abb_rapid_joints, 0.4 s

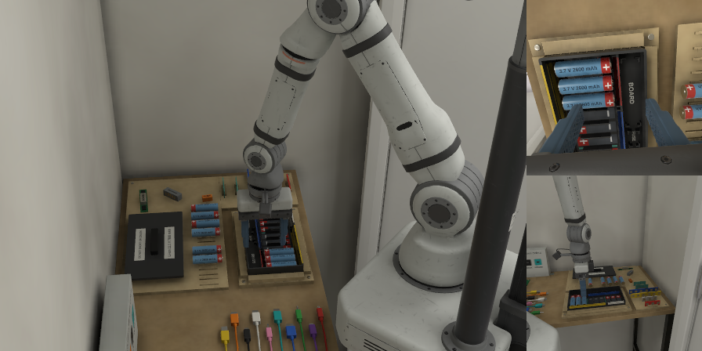R joints -11 29 135 0 16 -122, 420 73 54, 0 0 -100, 73 69 0, 68. Torso joints 526. Base. Camera -361 1096 1102, 50 -65 -56, -79 -61 0
MoveAbsJ [-11.4,28.7,134.7,-0.1,16.4,-121.8], vmax, fine, tool0;
g_MoveTo 68.0;
Set_torso [526.4];
Set_base [0.0,0.0,0.0];

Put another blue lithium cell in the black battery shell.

MoveAbsJ [-17.9,34.9,119.8,0.0,25.2,-115.5], vmax, fine, tool0;
Set_base [0.2,0.0,0.0];
